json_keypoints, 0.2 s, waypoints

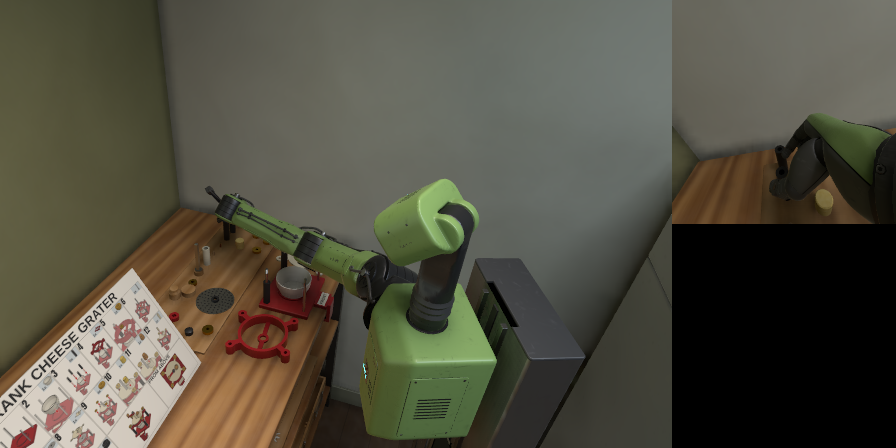R 449 -796 962, 47 -44 -76, -68 -73 0, 22, tips 15 21 125, 15 72 125, 7 43 74, -10 40 66. Base. Camera 305 544 1849, -13 -82 -56, -99 10 9
{"arm": {"points": [392.4, -743.1, 1053.5, 463.2, -781.1, 961.9, 434.7, -811.5, 962.0], "thumb": [15.2, 21.0, 124.7], "index": [14.8, 72.2, 125.3], "middle": [6.6, 43.2, 74.1], "ring": [-10.1, 40.4, 66.1]}, "base": [0.0, 0.0, 0.000]}

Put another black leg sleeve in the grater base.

{"arm": {"points": [392.7, -744.3, 1050.6, 463.2, -781.9, 958.7, 434.9, -812.2, 958.8], "thumb": [15.3, 20.9, 124.7], "index": [14.7, 72.2, 125.2], "middle": [6.6, 43.2, 74.2], "ring": [-10.1, 40.5, 65.6]}}
